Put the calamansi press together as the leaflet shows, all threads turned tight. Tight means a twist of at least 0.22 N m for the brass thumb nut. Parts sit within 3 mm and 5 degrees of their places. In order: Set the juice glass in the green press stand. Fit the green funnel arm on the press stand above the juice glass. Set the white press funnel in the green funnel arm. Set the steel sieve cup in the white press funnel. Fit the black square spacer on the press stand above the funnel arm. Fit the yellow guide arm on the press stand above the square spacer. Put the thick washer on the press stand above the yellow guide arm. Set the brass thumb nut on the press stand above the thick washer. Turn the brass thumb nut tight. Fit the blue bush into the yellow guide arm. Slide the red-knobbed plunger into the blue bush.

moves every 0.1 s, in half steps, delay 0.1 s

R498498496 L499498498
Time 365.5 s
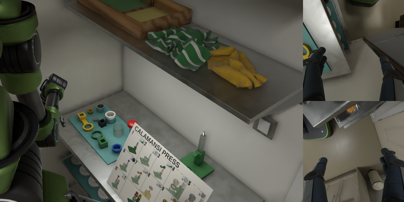C537 R571749360500600500596500529126t500425646i512574647m488574647e511662342 L387749531500600500404500471126t500575645i512426647m488426647e412687450

R499494498e503490501 L499494498
R499482498e503480501 L499482498e500484500
R497470499e503468501 L499470498e500472500
R496468497e503466501 L498468496e500468500
R496478497e503474501 L498478496e500476500
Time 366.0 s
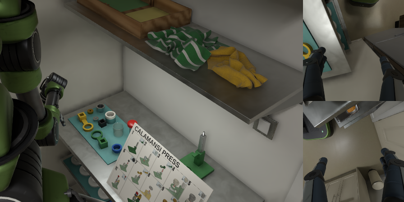C537 R571746360500600500596500529126t500425646i512574647m488574647e511660342 L387747531500600500404500471126t500575645i512426647m488426647e412685450

hold
hold
hold
B500501499
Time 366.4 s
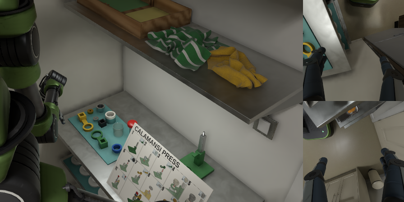C537 R571744360500600500596500529126t500425646i512574647m488574647e511657342 L387745531500600500404500471126t500575645i512426647m488426647e412682450

B500508489
B500519472
B501532454
B501541443
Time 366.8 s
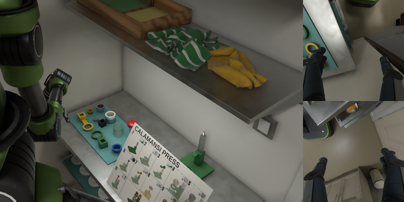C537 R569744356500600500597500524126t500425646i512574647m488574647e509657342 L394744535500600500403500476126t500575645i512426647m488426647e414682453

B501543440
B501538447
B501527462
B500513481
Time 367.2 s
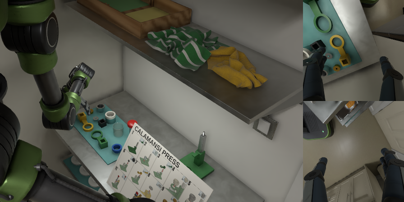C537 R561743349500600499600500507126t500425646i512574647m488574647e498657343 L417746556500600499400500493126t500575645i512426647m488426647e425682470

hold
hold
hold
hold
